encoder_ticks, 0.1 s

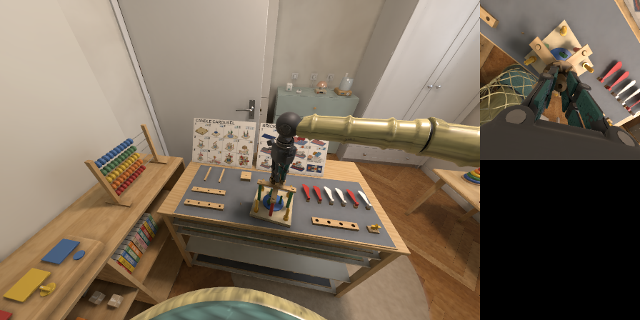R joints 107 30 78 109 103 82 -136, 666 7 230, 0 0 -100, 55 -84 0, 19. Torso joints 589. Base. Camera 134 24 701, 76 22 -61, 28 -96 0
3267,2387,2937,3288,3218,2983,496,19,589,0,0,2048

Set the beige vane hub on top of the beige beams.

3262,2386,2933,3289,3211,2978,498,10,589,0,0,2048
